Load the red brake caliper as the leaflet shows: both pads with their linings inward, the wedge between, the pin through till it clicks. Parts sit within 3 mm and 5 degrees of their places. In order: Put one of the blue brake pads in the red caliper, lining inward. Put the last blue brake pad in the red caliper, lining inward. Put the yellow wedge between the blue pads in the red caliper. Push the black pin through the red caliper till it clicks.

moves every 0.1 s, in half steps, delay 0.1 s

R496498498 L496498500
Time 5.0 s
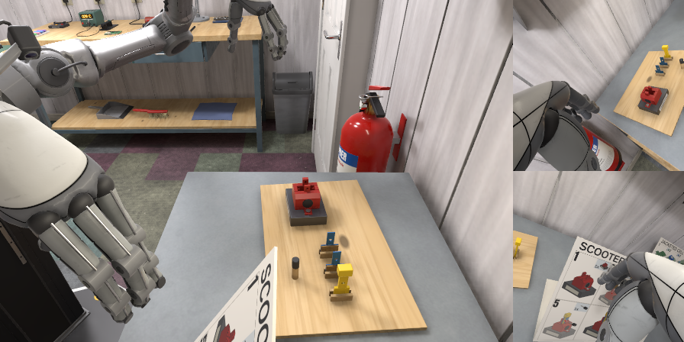C535 R462558301500600500587500451104t509490633i525612635m507613635r489613631e377526255 L497553443500600500413500548104t509510633i525388635m506387635r489387631e434556513

Li499500500m500502500
Li497500500m499521498r499511501
R498498500 Li494500500m499547484r499545493
Li493500500m500559458r500564468
Lm501543454r501555444
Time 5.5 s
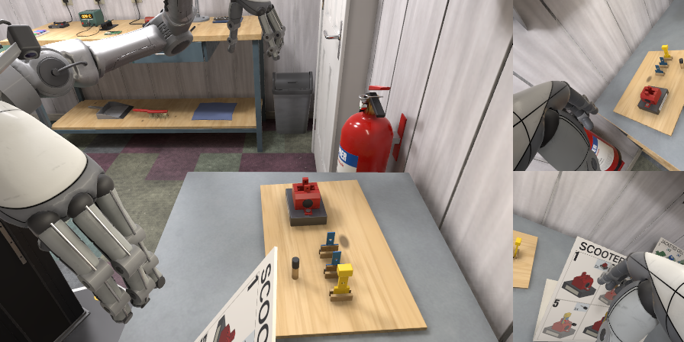C535 R462558301500600500587500451104t509490633i525612635m507613635r489613631e377526255 L497553443500600500413500548089t509510633i520388635m505423627r487417630e434556513

Li497500500m501518466r502526449
Lm501504486
Lm500501493
Lm500500495r500499497
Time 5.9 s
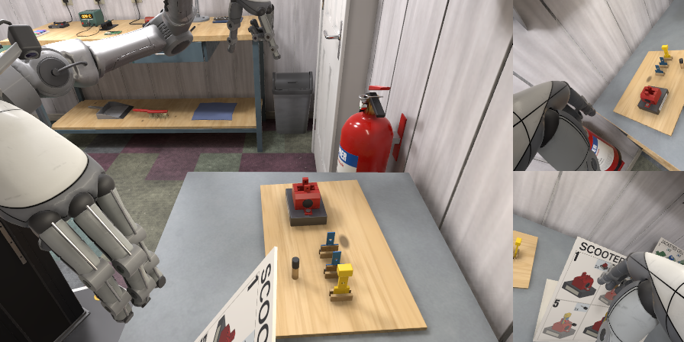C535 R462558301500600500587500451104t509490633i525612635m507613635r489613631e377526255 L497553443500600500413500548074t509510633i516388634m507453585r489457573e434556513

Ri499500500m500498500
Ri497500500m499479498r500489501
Ri494500500m498453484r499455493
Ri493500499m500441458r499437468
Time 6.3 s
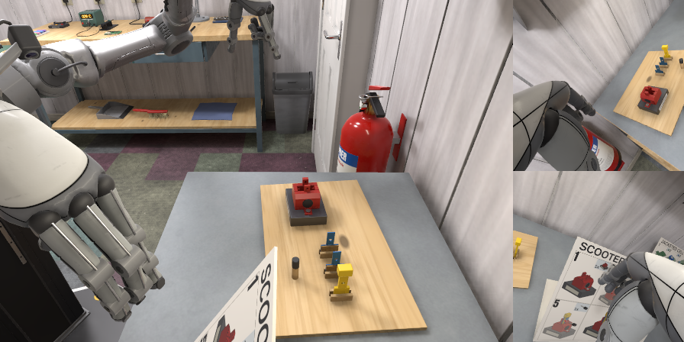C535 R462558301500600500587500451100t509490633i523612635m506600635r489606632e377526255 L497553443500600500413500548074t509510633i516388634m506453580r489456571e434556513

Rm501457454r500446443
Rm502482466r501474449
Rm501496486r501494475
Rm500499493r501499493
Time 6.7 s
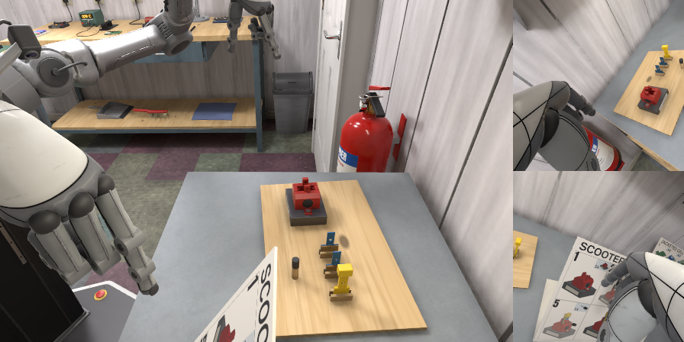C535 R462558301500600500587500451074t509490633i517612634m506547586r488543576e377526255 L497553443500600500413500548074t509510633i516388634m506453580r489456571e434556513

Rm500500495r501500497
L498498496t501496501i500506501
Rr500501498 L503504484500504500500t501493501i500509501
L509512467500510498500t502490501i500511501
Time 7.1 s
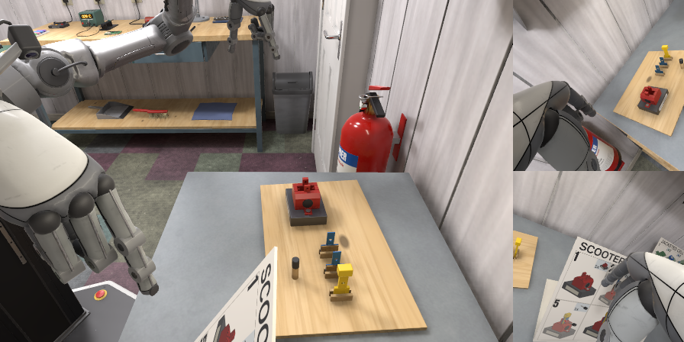C535 R462558301500600500587500451074t509490633i517612634m507547581r490543572e377526255 L497553443500600500413500549070t509508634i516392635m506453580r489456571e434556513

L519526442498520498500t502490500i500511500
L527536421498526498500t502490500i500511500
L534542409498530498500t502491500i500511500e547500462
L536544404496532496500t502490500i500510500e561530446
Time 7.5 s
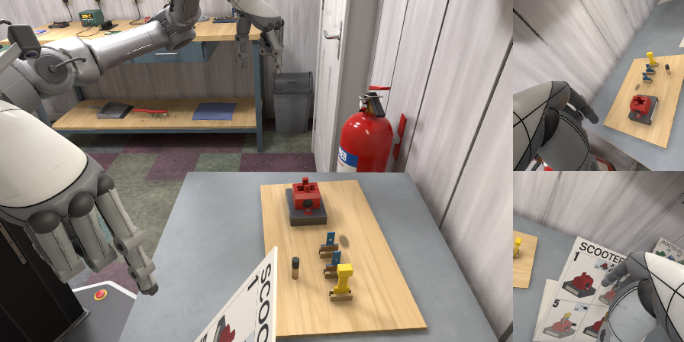C535 R462558301500600500587500451074t509490633i517612634m507547580r489544571e377526255 L502560430500600500421500561050t511495634i516406635m506453580r489456571e438553510

L537546400496534496500t502490500i500511500e572552433
L537546400496534496500t502490500i500511500
L535546399496534498500t502491500i500511500
L533544399496532498500t502492500i500505500
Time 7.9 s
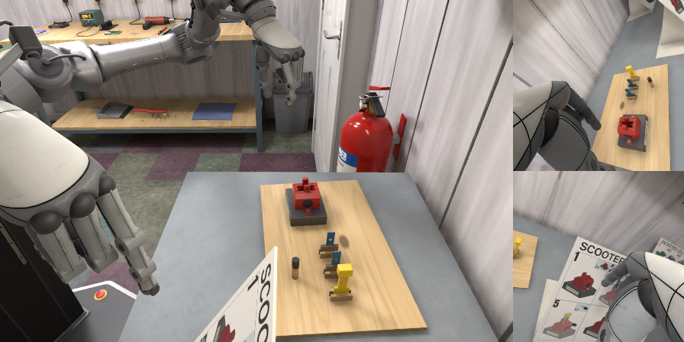C535 R462558301500600500587500451074t509490633i517612634m507547580r489544571e377526256 L510569410501600498437502578031t513483634i517419636m506453580r489456571e451560498

L535546399498532496500t501493500i499505500
L535546400498532496500t501492500i499504500
L535546400496534496500t500495499i501511498m500500499r500500499
L535546400496534496500t500501500i500502500m501500500r500501500
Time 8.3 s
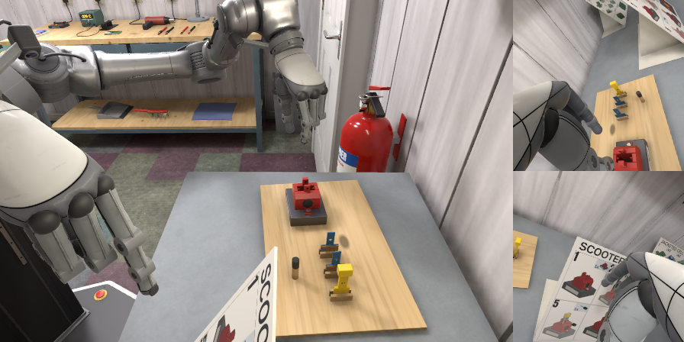C535 R462558301500600500587500451074t509490633i517612634m507547580r489544571e377526256 L518579389501600497457503590019t514474634i516425636m506453580r489456571e463569480

L536546402496532496500t500499500m500500501
L534548405498530496500t500495499i500503499m500500501
L531550415498528496500t501485497i502514496m500500497r500499497
L526550425498526498500t500499500i500499500m499500500r500499500
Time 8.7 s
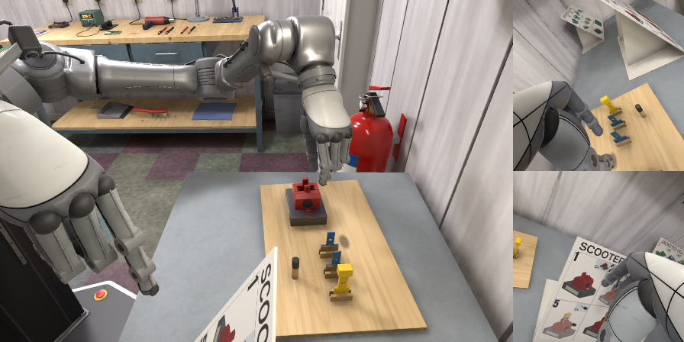C535 R462558301500600500587500451074t509490633i517612634m507547580r489544571e377526256 L526590370500600495479505598013t515471633i517430635m507453580r489457571e470575461

L521550440498524498500m500500501r500500501
L516544450498520498500m500500502
L509534465498514498500
L504518480498508498500
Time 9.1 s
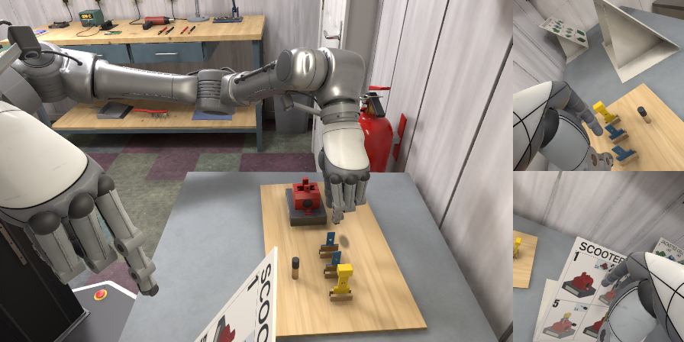C535 R462558301500600500587500451074t509490633i517612634m507547580r489544571e377526256 L531600358500600493495507600015t515471634i517428635m507453580r489457571e473578445

L501508492
L498500498500502498500
hold
hold
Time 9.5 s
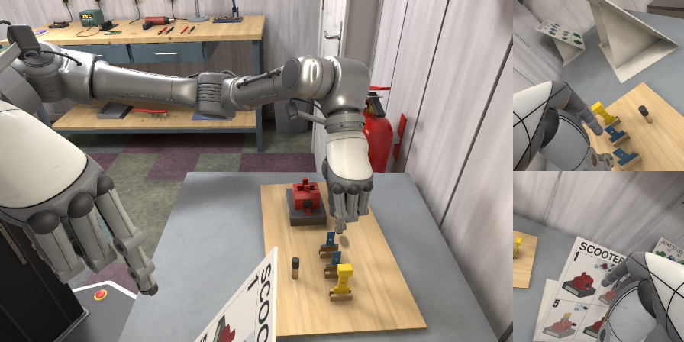C535 R462558301500600500587500451074t509490633i517612634m507547580r489544571e377526256 L531601356500600493498507600015t515472634i517427635m507453580r489457571e473578442

hold
hold
L496496500
hold
L496496500
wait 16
L496502500
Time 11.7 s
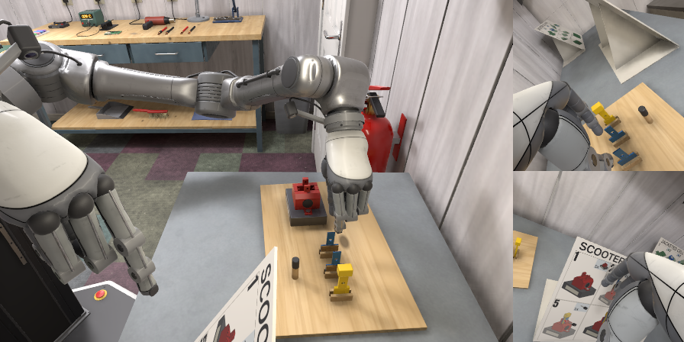C535 R462558301500600500587500451074t509490633i517612634m507547580r489544571e377526256 L531601356500600493498507600015t515472634i517427635m507453580r489457571e473578442

L494510501500498500500t501497500i500503500
L494520501t501496500i500504500
L494528501i500504500
L496530498t501497500i500504500
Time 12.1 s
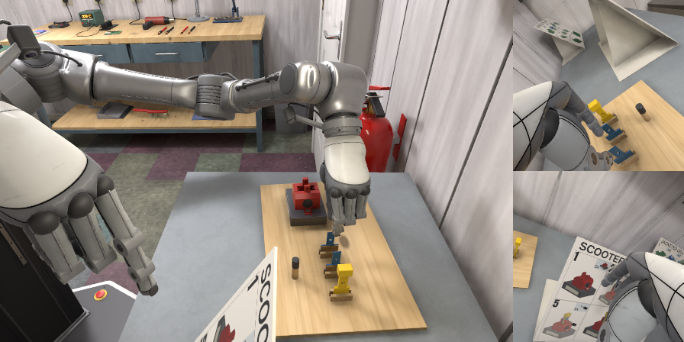C535 R462558301500600500587500451074t509490633i517612634m507547580r489544571e377526256 L531604356500600493497507600011t515469634i517430635m507453580r489457571e472580443

L496526498t500497500i500504500
L496518500i500504500
L496510500t500497500i500505500
L498502500t500497500i500505500
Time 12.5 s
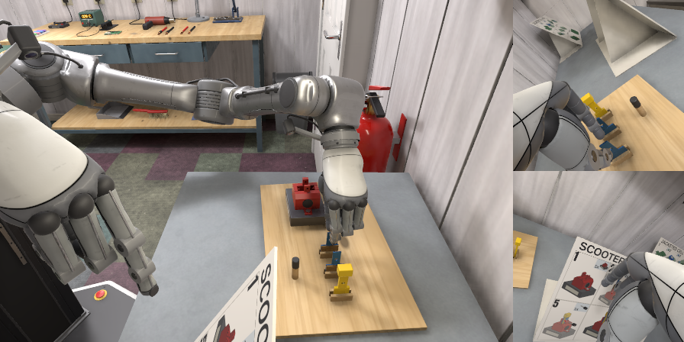C535 R462558301500600500587500451074t509490633i517612634m507547580r489544571e377526256 L531610356500600493497507600006t516466634i517435635m507453580r489457571e471583443

L498498500500498500500i500505500
Lt501497500i501505500
Lt501497500i501505500
Li501505500
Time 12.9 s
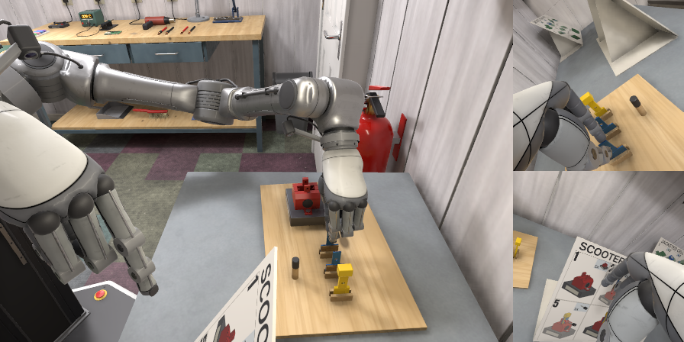C535 R462558301500600500587500451074t509490633i517612634m507547580r489544571e377526256 L531610356500600493496507600000t516462634i518441636m507453580r489457571e471583443

Lt500497501
Lt500497501
Lt501496500
Lt500496498i500506498
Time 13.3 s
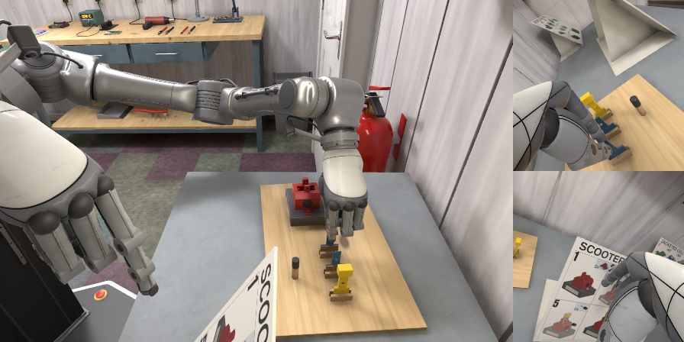C535 R462558301500600500587500451074t509490633i517612634m507547580r489544571e377526256 L531610356500600493496507600000t517460635i518444636m507453580r489457571e471583443

Lt501489496i502514495m500500497r500499497
Lt502483493i504521491r500500497
L498494500t502481492i504520491m500500496r500500497
L496486500t502479492i504520491m500500497r500500497
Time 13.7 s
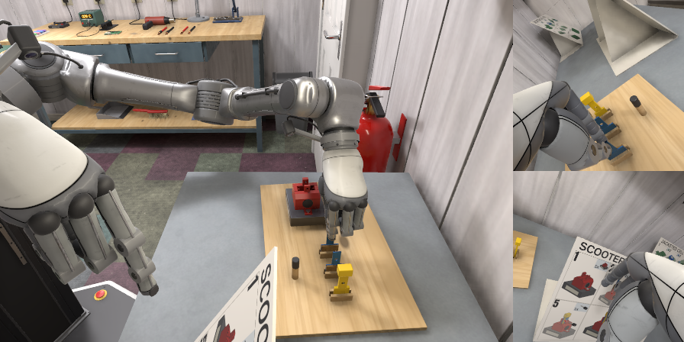C535 R462558301500600500587500451074t509490633i517612634m507547580r489544571e377526256 L531610356500600493496507600000t517459634i518446635m507453578r489456569e471583443

L496474500t502479492m500500497r500500497
L496462500t502480492m500500497r500500497
L496450500t502480492m500500497r500499497
L496442504t502480492m500500497r500499497
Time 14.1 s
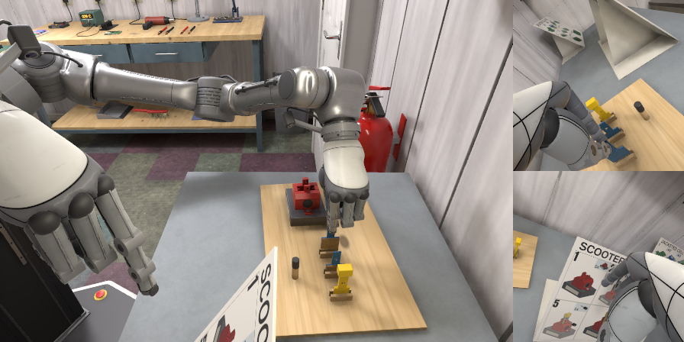C535 R462558301500600500587500451074t509490633i517612634m507547580r489544571e377526256 L531605356500600493496507600000t517458634i518446635m507453574r489456565e472581443

L493430517t502480492m500500497r500499497
L489422535t502480492m500500497r500499497
L485438558t502480492m500500497
L480468574t502480492m500499498r500499498
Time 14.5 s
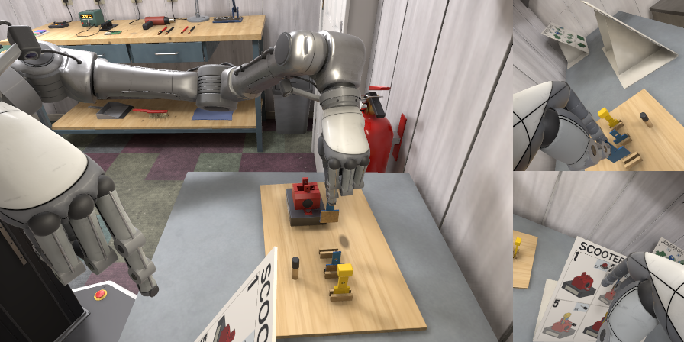C535 R462558301500600500587500451074t509490633i517612634m507547580r489544571e377526256 L530590361501600493496507600000t517458634i518446635m507453570r489455561e473575446

L480492586t502480492m500499498r500499499
L478502586t502480492m500499499
L479504582t502480492
L481504578t502480492
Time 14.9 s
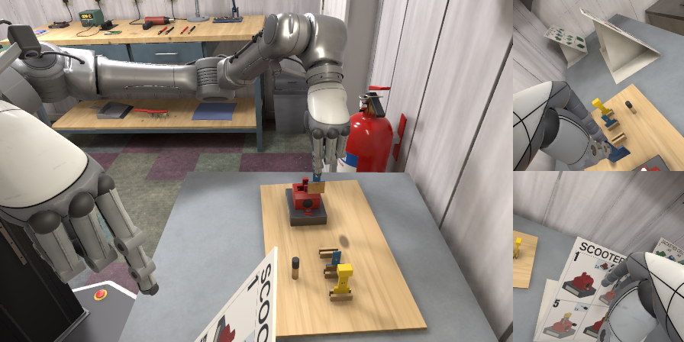C535 R462558301500600500587500451074t509490633i517612634m507547580r489544571e377526256 L526589378501600493496507600000t517458634i518446635m507452568r489454560e470575460

L483502560t502480492e480498548
L487500539t502480492e489492529
L492498519t502480492e495498510
Lt502480492e500504498
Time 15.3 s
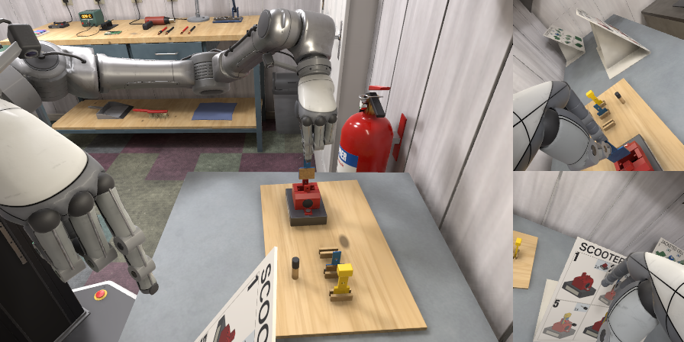C535 R462558301500600500587500451074t509490633i517612634m507547580r489544571e377526255 L523589390501600493496507600000t517458634i518446635m507452568r489454560e466575472

Lt502480492
L498498498t502480492
Lt502480492
Lt502480492
Lt502480492
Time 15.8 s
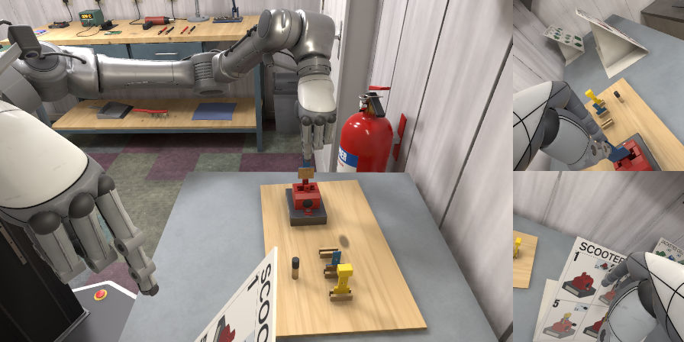C535 R462558301500600500587500451074t509490633i517612634m507547580r489544571e377526255 L523589390500600493496507600000t517458634i518446635m507452568r489454560e465575472

Lt501480492
Lt501480492
Lt501480492
Lt501480492
Lt501480492
Lt501480492
Lt501480492
Lt501480492
Lt501480492
Lt501480492
Lt501480492
Lt501480492
Lt501480492
Lt501480492
Lt501480492
Lt501480492
Lt501480492
Lt501480492
Lt501480492
Lt501480492
Lt501480492
Lt501480492
Lt501480492
Lt501480492
Lt501480492
Lt501480492
Lt501480492
Lt501480492
Lt501480492
L498500500498498500500t501480492
L498502500496496500500t501480492
L496504498496494498500t501480492
L496506498498494498500t501480492
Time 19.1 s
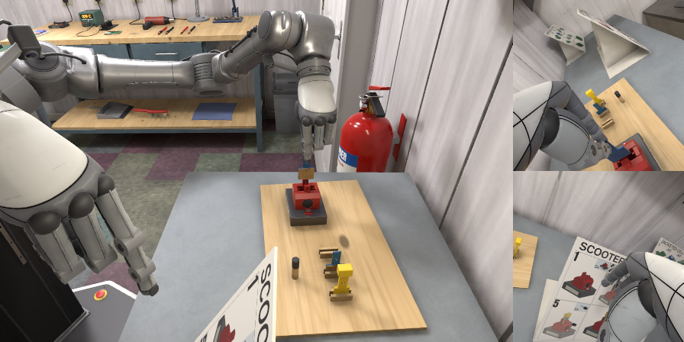C535 R462558301500600500587500451074t509490633i517612634m507547580r489544571e377526255 L523590390500600492495508600000t517458634i518446635m507452568r489454560e465576473

L496508498t501480492
L498510498t501480492
L498510498t501480492
L498510500t501480492
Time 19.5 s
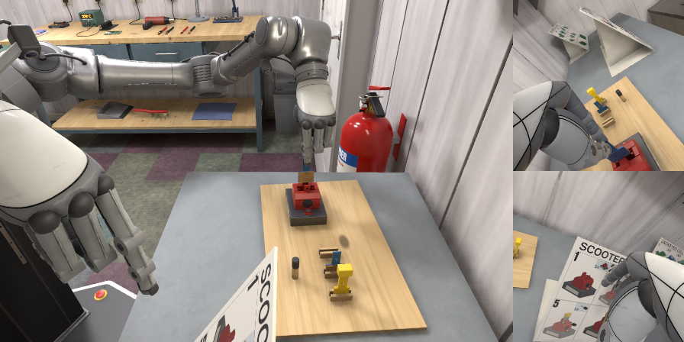C535 R462558301500600500587500451074t509490633i517612634m507547580r489544571e377526255 L523592390501600491492509599000t517458634i518446635m507452568r489454560e464577474

L496508500t501480492
L496508500t501480492
L496508498t501480492
L498508498t501480492
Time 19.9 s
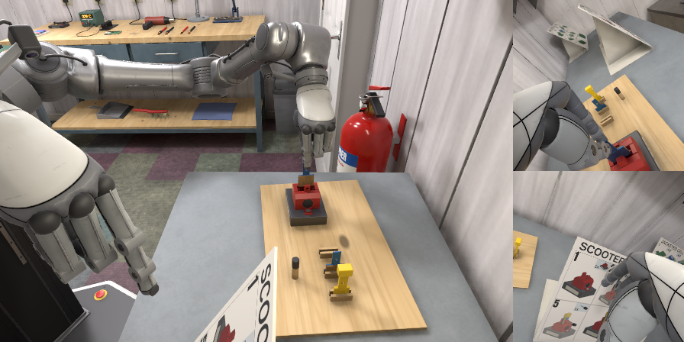C535 R462558301500600500587500451074t509490633i517612634m507547580r489544571e377526255 L523594390501600491492509599000t517458634i518446635m507452568r489454560e464578474

L498508500t501480492
L496508500t501480492
L496508500t500480492
L498508498t500480492
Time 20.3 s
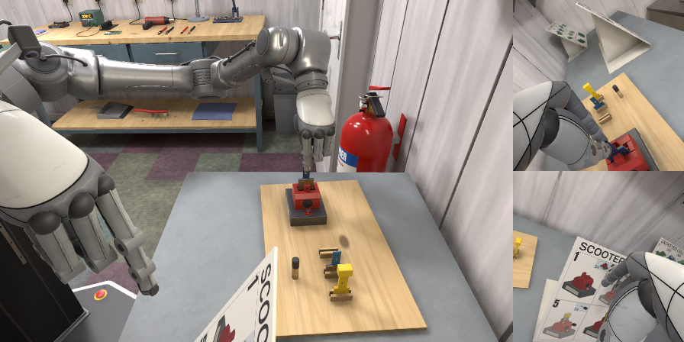C535 R462558301500600500587500451074t509490633i517612634m507547580r489544571e377526255 L523597390501600491492509599000t517458634i518446635m507452568r489454560e463580474

L498508498t500480492
L496510498t500480492
L496510500t500480492
L496508500t500480492
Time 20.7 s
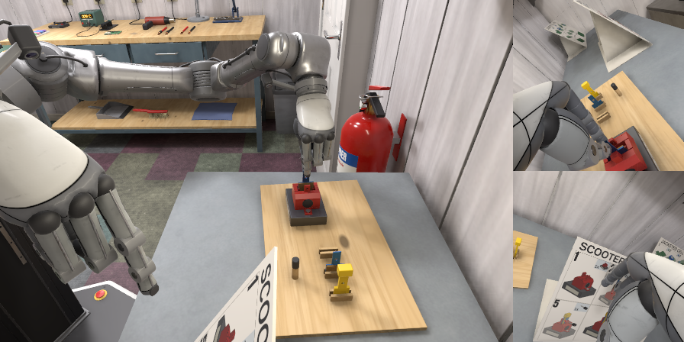C535 R462558301500600500587500451074t509490633i517612634m507547580r489544571e377526255 L523599390501600491492509599000t517458634i518446635m507452568r489454560e463581474

L498506500t500480492
L498506498t500479492
Lt500479492
L496500498t500480492
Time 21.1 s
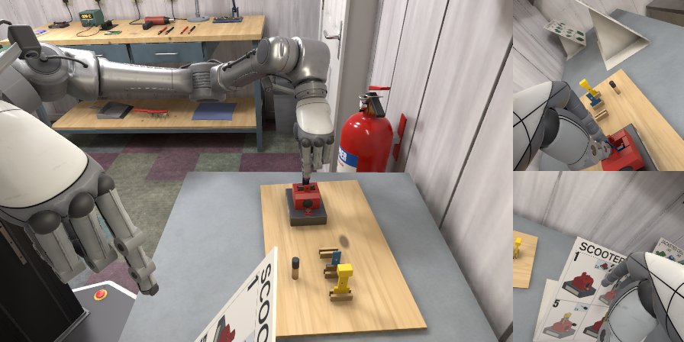C535 R462558301500600500587500451074t509490633i517612634m507547580r489544571e377526255 L523601390501600491492509599000t517458634i518446635m507452568r489454560e462582475

Lt500480492
Lt500480492
Lt500480492
Lt500480492
L498498500t500488496i502511496
L498500500t500499500i500501500
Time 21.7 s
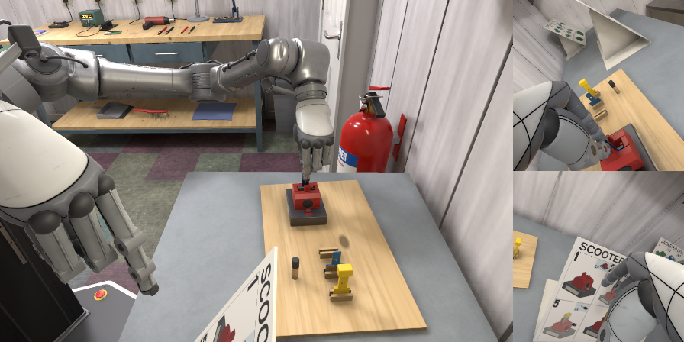C535 R462558301500600500587500451074t509490633i517612634m507547580r489544571e377526255 L523602390501600491492509599000t517458634i518446635m507452568r489454560e462582475

Lt500501500i500499500
hold
Lt500500499i500499500
Lt500500499i500497500
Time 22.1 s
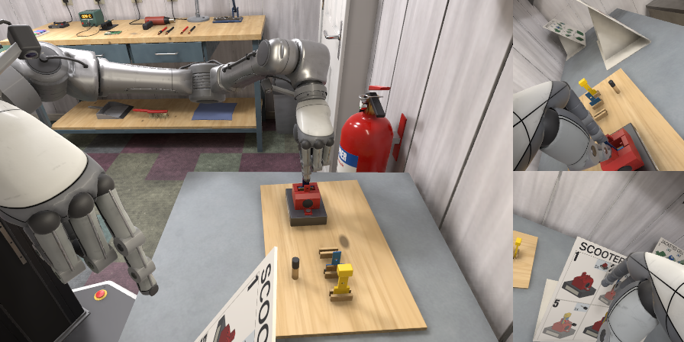C535 R462558301500600500587500451074t509490633i517612634m507547580r489544571e377526255 L523602390501600491492509599000t517461634i518446635m507452568r489454560e462582475

L496494500t499503500i499493500
L496484500t499508500i498484499m500501505r500502505
L498468496t498511500i498481498m500502508r500503507
L499452488500500498500t498511500i498485500m500501508r500503507
L501454464501502492500t499506500i499493501r500501506
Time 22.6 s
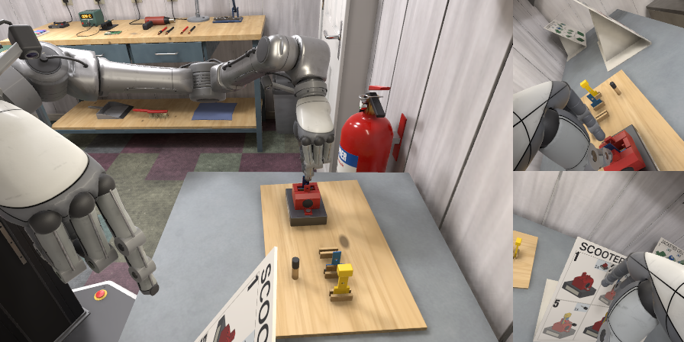C535 R462558301500600500587500451074t509490633i517612634m507547580r489544571e377526255 L523599389501600490492510599009t516468634i517433634m507453572r489456564e463581474

L506474427503502484500t500501500i500499501m500499504r500500504
L509494399502502480500t500498500
L512504386502502476500r500500502
L512506385502502476500i500501500m500500502
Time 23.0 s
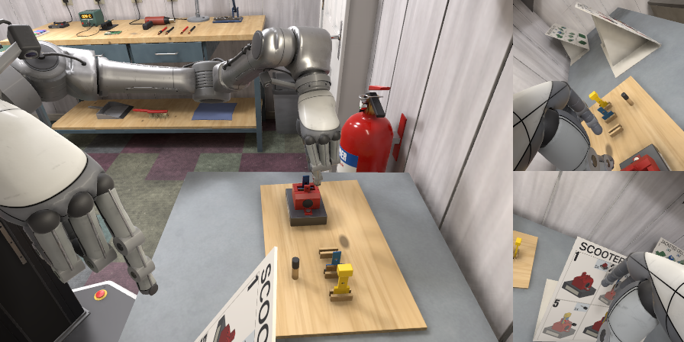C535 R462558301500600500587500451074t509490633i517612634m507547580r489544571e377526255 L525594377510599492494509599017t515473634i516426635m507453578r489457570e467579465

L510508389502502476500
L509514399502502476500
L507526415502502478500
L505532437500502482500
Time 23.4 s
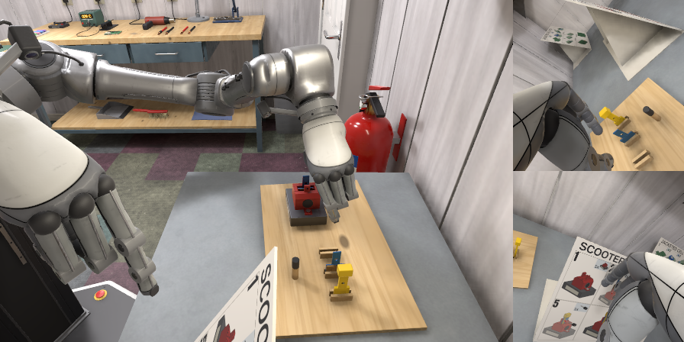C535 R462558301500600500587500451074t509490633i517612634m507547580r489544571e377526256 L529596354525597493497508600016t515472634i516426635m507453580r489457571e471581448

L501526462501500488500
L498516482499500492500
L497506494
hold
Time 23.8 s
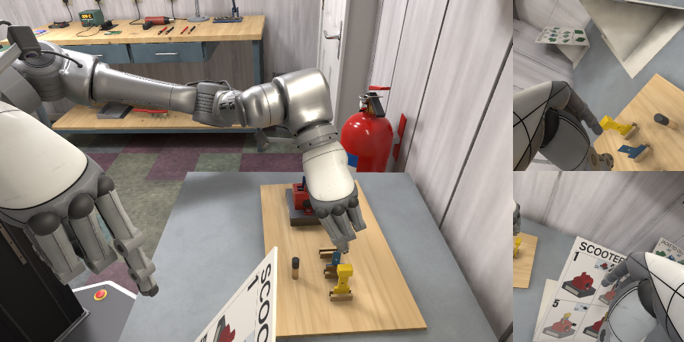C535 R462558301500600500587500451074t509490633i517612634m507547580r489544571e377526255 L530601345534594494499507600016t515472634i516426635m507453580r489457572e471584442

hold
hold
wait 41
L498504500500500504500t501498500i500502500
L500510502501500508500t501496500i500505500
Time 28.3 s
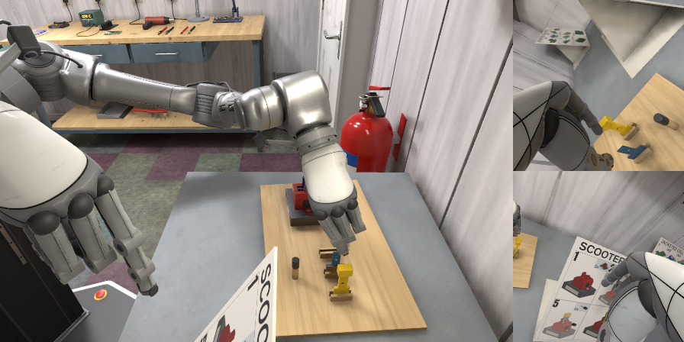C535 R462558301500600500587500451074t509490633i517612634m507547580r489544571e377526255 L530601345534594494499507600016t515472634i516426635m507453580r489457572e471585442

L502518502501500512500
L502524502499500514500t501496500i500505500
L500528502499500510500t500497500i500505500
L498526502500500504500t500497500i500505500
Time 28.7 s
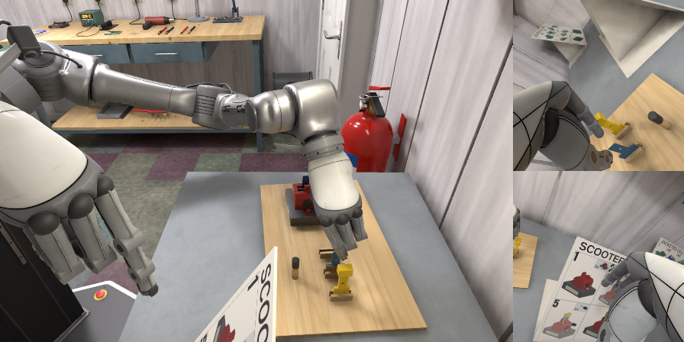C535 R462558301500600500587500451074t509490633i517612634m507547580r489544571e377526255 L531606345526596494498507600009t516467634i517432635m507453580r489457572e471585440

L496518502t501497500i501505500
L496510500t501497500i501505500
Lt501497500i501505500
Lt500497500i500505500
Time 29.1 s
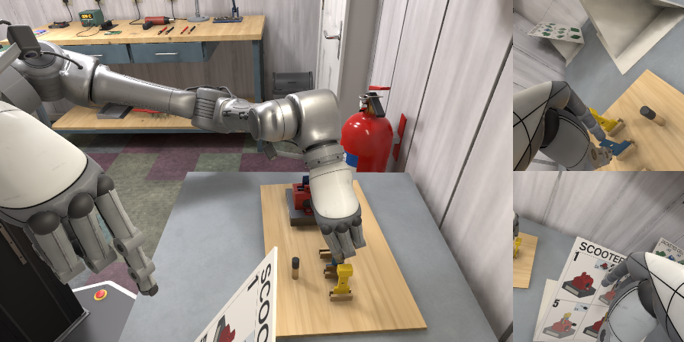C535 R462558301500600500587500451074t509490633i517612634m507547580r489544571e377526255 L531610345525597494498507600002t516463634i517438636m507453580r489457572e470587440

Lt500497500i500505500
Lt500497501i500505500
Lt501496500
Lt501496500
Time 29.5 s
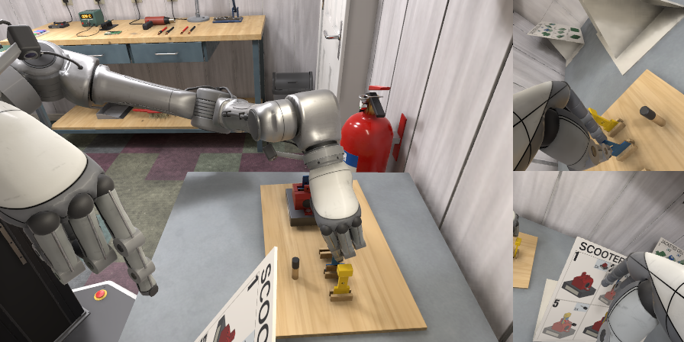C535 R462558301500600500587500451074t509490633i517612634m507547580r489544571e377526255 L531610345525597494498507600000t517460635i518443636m507453580r489457572e470587440

Lt500498499i500503499
L498498500t501491497i502509497m500500498r500499498
Lt502483494i503516494m500500496r500500497
Lt502478492i503519492r500500497
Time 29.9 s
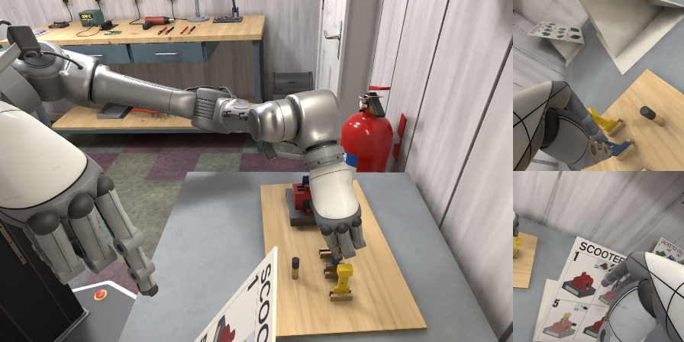C535 R462558301500600500587500451074t509490633i517612634m507547580r489544571e377526255 L531610345525597494498507600000t517460635i519446635m507453579r489456570e470587440

Lt503478492m500500497r500500497
L498492500t502477492i502520491m500500497r500500497
L498486500t503477492m500500497r500500497
L496472500t503478492m500500497r500499497
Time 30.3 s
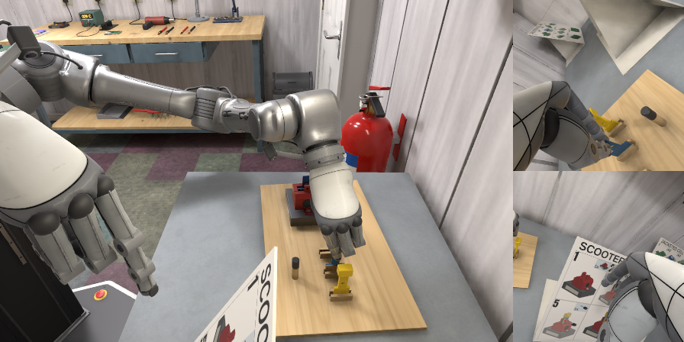C535 R462558301500600500587500451074t509490633i517612634m507547580r489544571e377526255 L531609345525597494498507600000t517458635i520446635m507453575r489457567e470587440

L496460502t503478491m500500497r500499497
L496448502500492500500t503478491m500500497r500499497
L496442502500480500500t503478491m500500497r500499497
L496446504500464500500t503478491m500500497
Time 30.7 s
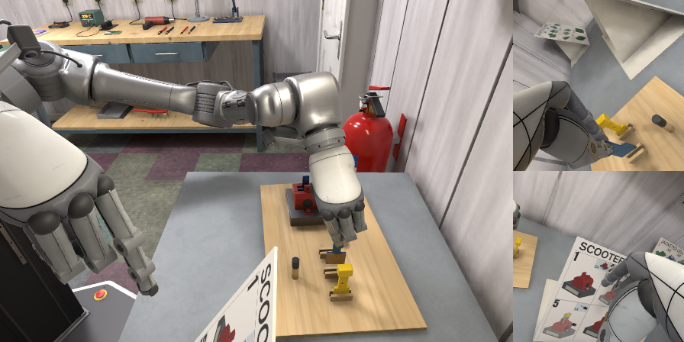C535 R462558301500600500587500451074t509490633i517612634m507547580r489544571e377526255 L531601345525597495494507600000t517458635i519446635m507453571r489455563e471583440

L497456506500450500500
L497464506500442500500t503478492m500499498r500499499
L495466507500442500500
L495468508500442500500
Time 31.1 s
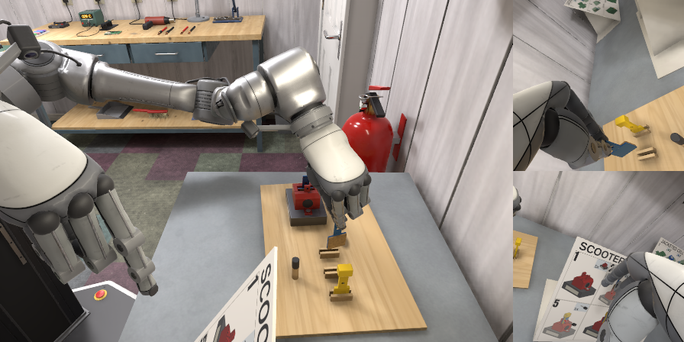C535 R462558301500600500587500451074t509490633i517612634m507547580r489544571e377526255 L531593347525597504460507591000t517458635i519446635m507452568r489454561e472581440

L495472510502440498500
L495476514502440498500
L493480517502440500500
L494486523502440500500
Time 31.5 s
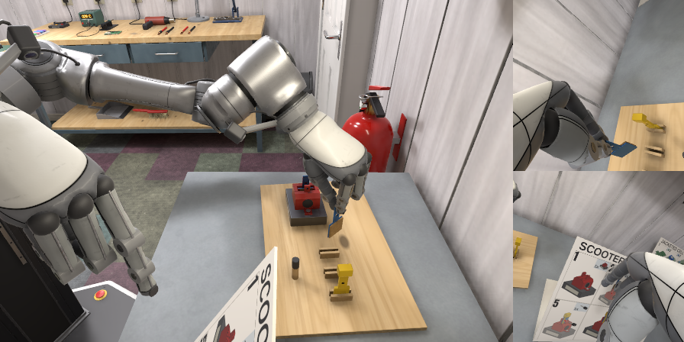C535 R462558301500600500587500451074t509490633i517612634m507547580r489544571e377526255 L530587350522597513426507567000t517458635i519446635m507452568r489454561e472580435

L494490525502440500500
L495494529502442500500
L493498531502442500500e499494466
L493500533502440500500e499494466
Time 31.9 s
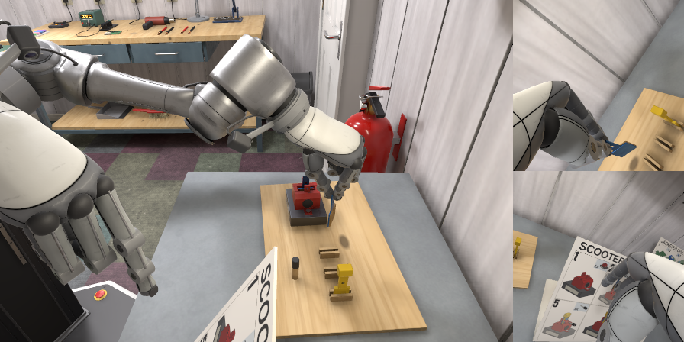C535 R462558301500600500587500451074t509490633i517612634m507547580r489544571e377526255 L529586355514597521405507530000t517458635i519446635m507452568r489454561e473580428

L493500533502440500500e504478472
L493500531502442500500e518418504
L495498533502442500500e523366530
L496498541502440500500e516352523
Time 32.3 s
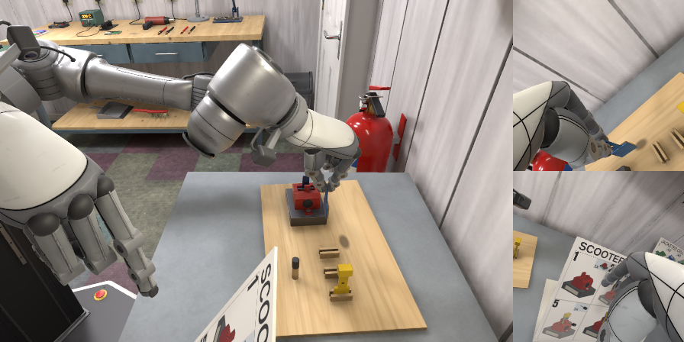C535 R462558301500600500587500451074t509490633i517612634m507547580r489544571e377526255 L528586362505597525401508489000t517458635i519446635m507452568r489454561e474573425

Re504504502 L494498541500438502500e504368502
L493496537498440502500e496388482
L495496535498440500500e490406477
L495496537500440500500t505477491i503520491e487422469
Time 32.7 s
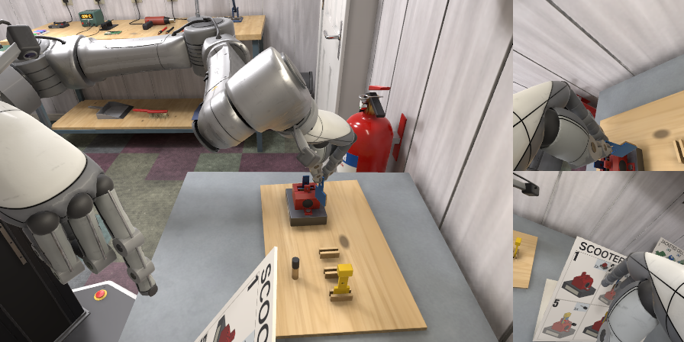C535 R462558301500600500587500451074t509490633i517612634m507547580r489544571e377526255 L526586370494597525415508448000t517458635i519446635m507452568r489454561e475546428

L493496537500440500500e487436463
L493496535500442500500e486448459
L493498535500442500500e486460459
L493498535500442500500e486466459
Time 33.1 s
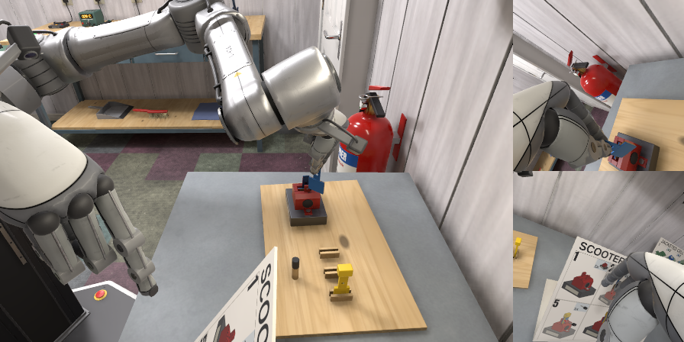C535 R462558301500600500587500451074t509490633i517612634m507547580r489544571e377526255 L525587377484597520444508417000t517458635i518446635m507452568r489454561e473531423

L493498535500442500500e486472459
L491498535500444500500e486476459
L491498535500446500500e489486461
L492498527500456500500e491494467
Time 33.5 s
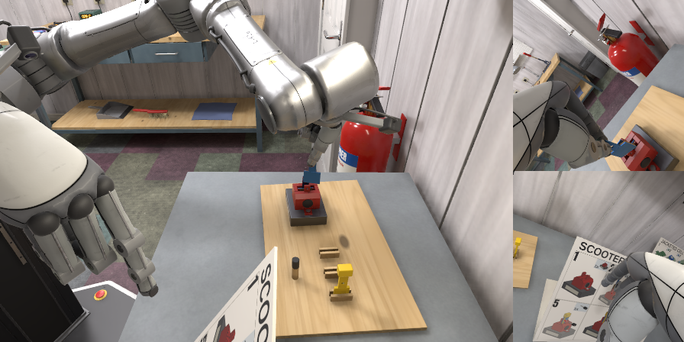C535 R462558301500600500587500451074t509490633i517612634m507547580r489544571e377526255 L524587384478597511483508402000t517458635i518446635m507452568r489454561e470523417

L496498518500470500500e496504472
L497498510500484500500e498508480
hold
hold
